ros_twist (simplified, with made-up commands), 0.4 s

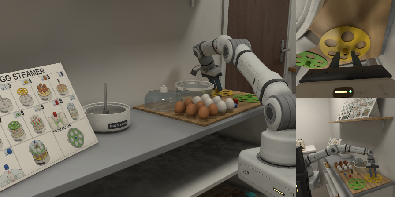R -176 -736 37, -46 -3 -89, 6 -100 0, 36. Base. Camera 998 974 477, -41 -88 -24, -91 42 0

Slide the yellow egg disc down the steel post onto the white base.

twist: {linear: {x: -0.001, y: 0.000, z: -0.005}, angular: {x: -0.01, y: -0.02, z: 0.00}}
gripper: {position: 0.000}
cmd_vel: {linear: {x: 0.000, y: 0.000}, angular: {z: 0.000}}
